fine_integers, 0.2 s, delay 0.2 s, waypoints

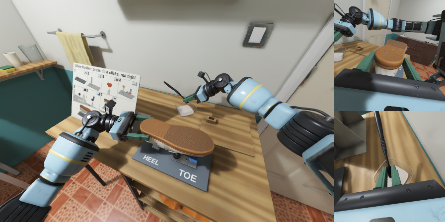R 757 -164 94, 40 66 -63, 86 -52 0, 12. L 516 33 140, -22 -97 -1, -97 22 -2, 76. Base. Camera 217 -7 466, 77 -7 -64, -8 -100 0
75740,-16416,9410,-21868,-12383,-10376,1160,51603,3328,14043,10406,-13291,10513,7582,0,0,0

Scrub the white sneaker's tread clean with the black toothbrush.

72112,-15719,14504,-24028,-9734,-9851,0,51648,3346,14018,10448,-13315,10502,6604,-26,-24,-2
